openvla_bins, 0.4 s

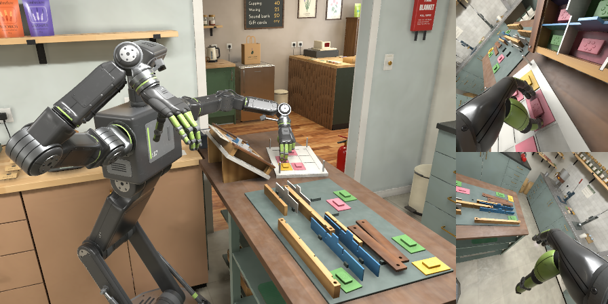R -128 -29 886, 3 93 37, 91 13 -39, 96, tips 15 -12 123, 21 106 124, 4 106 125, -13 107 122, -28 104 102. L 262 19 1726, 2 93 36, -3 -36 93, 51, tips 15 -13 125, 24 -80 126, 7 -80 126, -10 -41 63, -22 -40 57. Base. Camera 687, -3 -93 -36

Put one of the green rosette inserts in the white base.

128 128 128 128 128 128 255 128 128 128 128 128 128 128 128 128 128 128 128 128 128 128 127 99 117 128 128 128 135 128 127 128 128 128 128 128 128 128 128 129 129 128 129 130 128 128 128
